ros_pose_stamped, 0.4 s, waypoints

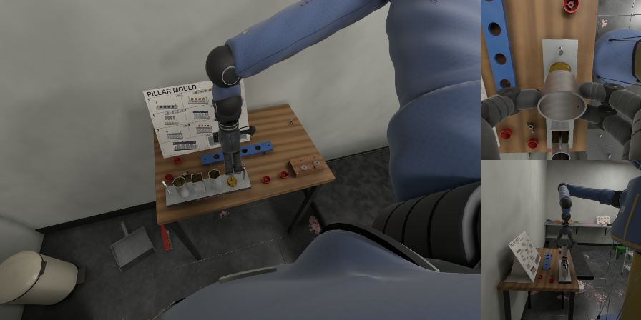R 552 -170 163, -1 2 -100, -98 20 1, 43, tips 0 -35 159, 15 31 160, -15 30 160. Head -22 53. Camera 125 -34 781, 55 -22 -81, -38 -92 0
pose: {position: {x: 0.5519, y: -0.1697, z: 0.1629}, orientation: {x: -0.634, y: 0.774, z: 0.009, w: 0.001}}
gripper: {position: 0.0432}
thumb: {thumb_x: 0.0000, thumb_y: -0.0350, thumb_z: 0.1595}
index: {index_x: 0.0152, index_y: 0.0312, index_z: 0.1602}
middle: {middle_x: -0.0152, middle_y: 0.0303, middle_z: 0.1603}
head: {pan: -0.390, tilt: 0.932}

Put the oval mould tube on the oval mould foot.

pose: {position: {x: 0.5516, y: -0.1702, z: 0.1067}, orientation: {x: -0.634, y: 0.774, z: 0.010, w: 0.001}}
gripper: {position: 0.0285}
thumb: {thumb_x: 0.0000, thumb_y: -0.0282, thumb_z: 0.1574}
index: {index_x: 0.0152, index_y: 0.0252, index_z: 0.1582}
middle: {middle_x: -0.0152, middle_y: 0.0254, middle_z: 0.1589}
